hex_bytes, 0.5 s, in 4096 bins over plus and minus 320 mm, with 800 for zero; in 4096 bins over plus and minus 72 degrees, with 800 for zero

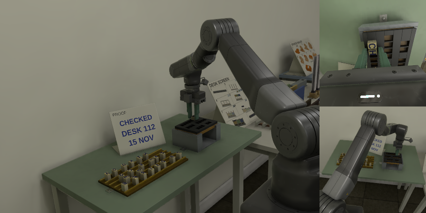R 122 503 1422, 0 100 0, 74 0 -68, 27. Base. Camera 609, -2 30 95, 100 6 0

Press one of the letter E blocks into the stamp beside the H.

7FE8067BA800800800C19800800800
